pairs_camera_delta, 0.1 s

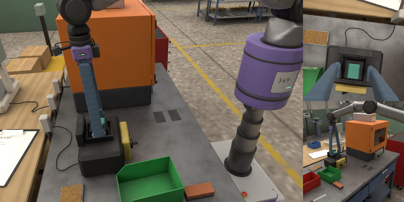R -202 80 850, 4 83 55, -20 -54 82, 92. Camera 700, 0 -84 -55

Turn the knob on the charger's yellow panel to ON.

position x=+0 y=-20 z=-13 rotation rx=+0.0 ry=-0.7 rz=+0.1
